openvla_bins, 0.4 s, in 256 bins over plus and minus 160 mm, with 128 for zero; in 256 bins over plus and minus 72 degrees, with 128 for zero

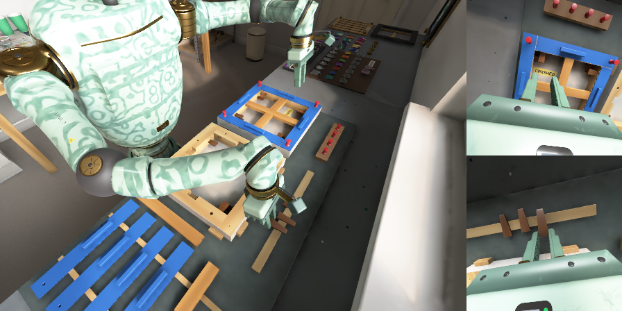R 91 161 531, 21 74 64, -55 63 -55, 19. L 242 -271 762, 17 73 66, -57 62 -54, 26. Base. Camera 562, 1 -65 -76

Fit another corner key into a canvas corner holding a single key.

91 73 155 129 100 95 0 128 128 128 128 128 128 60 128 128 128
